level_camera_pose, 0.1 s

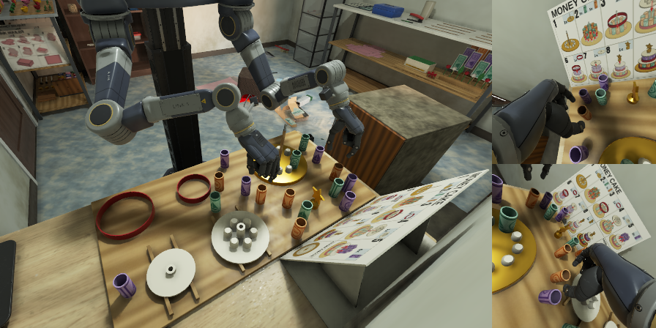R 68 488 474, -3 99 -11, 87 -3 -48, 28, tips 15 17 124, 15 77 126, 6 43 74, -10 40 66, -22 39 59. L 324 475 581, -12 97 -19, -84 0 55, 29, tips 15 -16 124, 15 -77 125, 7 -44 75, -10 -40 66, -21 -39 60. Base. Camera 607, 3 69 73, 100 -5 0
R517622369497599489587497452028t500500500i500500500m500500500r500500500l500500500 L581619395488597481416500555029t500500500i500500500m500500500r500500500l500500500 B500500500

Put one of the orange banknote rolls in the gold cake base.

R526623366506600503588496452028 L583623392490597476413503549030
